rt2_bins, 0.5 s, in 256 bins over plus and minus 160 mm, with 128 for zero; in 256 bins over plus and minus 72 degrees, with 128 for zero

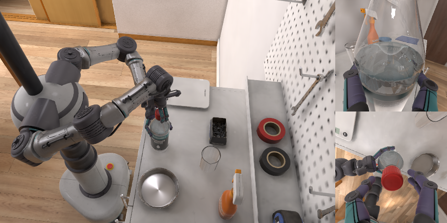R 388 5 240, 0 0 -100, 49 -87 0, 53, tips 0 -32 96, 8 32 97, -8 33 96. L 385 -1 128, 48 -86 -17, -87 -49 0, 68, tips 0 36 96, 8 -44 97, -8 -43 97. Camera 462 -508 997, -5 57 -82, 99 11 1

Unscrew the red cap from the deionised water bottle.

0 127 128 128 129 129 77 95 128 128 128 128 128 128 128 128 128 128 128 128 128 128 128 7 128 139 128 128 122 127 128 122 128
